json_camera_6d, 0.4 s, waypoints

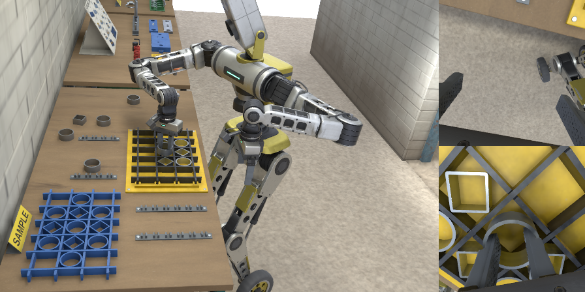R -202 7 1777, -10 86 50, -92 -27 28, 28. L 79 77 1512, -10 86 51, -14 -52 84, 110. Base. Camera 975, 10 -86 -51
{"right": {"position": [-0.202, 0.007, 1.777], "rotation": [-0.371, 0.438, -0.819, -0.923, -0.269, 0.275], "gripper": 0.028}, "left": {"position": [0.079, 0.077, 1.512], "rotation": [-0.985, -0.015, -0.173, -0.140, -0.517, 0.845], "gripper": 0.110}, "base": [0.000, 0.000, 0.000]}

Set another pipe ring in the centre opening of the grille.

{"right": {"position": [-0.204, 0.024, 1.787], "rotation": [-0.371, 0.438, -0.819, -0.923, -0.268, 0.275], "gripper": 0.031}, "left": {"position": [0.079, 0.077, 1.512], "rotation": [-0.985, -0.015, -0.173, -0.140, -0.516, 0.845], "gripper": 0.110}, "base": [0.000, 0.000, 0.000]}
